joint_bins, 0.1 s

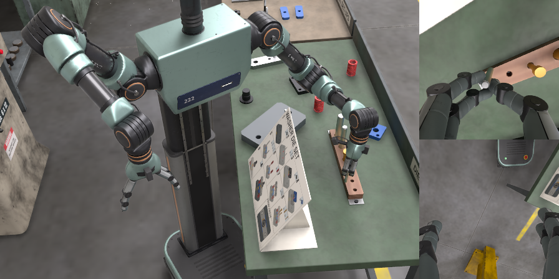R joints -7 147 123 -41 56 111, 398 -332 1360, 0 0 -100, 0 100 0, 126, tips 0 -75 146, 12 74 147, -12 74 147. L joints 0 37 106 43 -101 -45, 417 375 1044, 1 -9 -100, -56 82 -8, 0, tips 0 7 145, 12 -13 147, -12 -2 144. Torso joints 940. Base. Camera 1230 -528 2358, -65 30 -70, 48 87 -7

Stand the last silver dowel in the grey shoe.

128 128 128 128 128 128 255 128 128 128 128 128 128 128 128 128 128 128 128 128 128 128 0 128 128 128 128 128 128 128 128 128 128 128 128 128
